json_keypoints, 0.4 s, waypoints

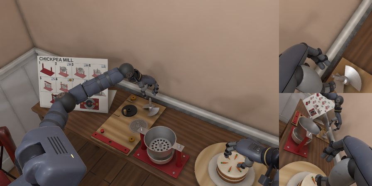R 584 -263 228, 3 34 -94, 7 94 34, 36, tips 15 21 124, 24 73 126, 6 72 125, -10 40 66, -21 39 60. L 720 286 133, 0 0 -100, -96 26 0, 34, tips 15 -23 125, 24 -71 126, 6 -72 125, -10 -40 66, -22 -39 59. Camera -11 -473 1096, 49 56 -67, 70 -71 -9
{"right": {"points": [580.6, -303.6, 341.2, 582.1, -288.9, 218.9, 586.1, -236.5, 238.1], "thumb": [15.2, 21.3, 124.1], "index": [23.6, 72.6, 125.6], "middle": [6.2, 72.0, 125.0], "ring": [-10.2, 39.9, 66.0], "little": [-21.2, 38.9, 59.5]}, "left": {"points": [719.8, 286.1, 253.2, 693.8, 293.1, 133.2, 745.8, 278.9, 133.2], "thumb": [15.0, -22.5, 124.6], "index": [23.6, -71.3, 125.6], "middle": [6.1, -71.6, 125.0], "ring": [-9.8, -39.9, 65.7], "little": [-21.6, -38.8, 59.5]}}

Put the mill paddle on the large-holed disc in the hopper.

{"right": {"points": [580.7, -303.6, 341.0, 582.2, -288.8, 218.7, 586.2, -236.4, 237.9], "thumb": [15.4, 21.4, 124.1], "index": [23.2, 73.3, 125.8], "middle": [5.5, 72.4, 125.0], "ring": [-10.2, 39.8, 65.8], "little": [-20.9, 38.9, 59.6]}, "left": {"points": [719.8, 285.3, 227.4, 699.7, 290.9, 107.4, 740.1, 279.9, 107.4], "thumb": [15.1, -29.4, 124.6], "index": [23.6, -64.4, 125.6], "middle": [6.1, -67.6, 125.0], "ring": [-9.8, -39.8, 65.7], "little": [-20.6, -38.7, 59.6]}}
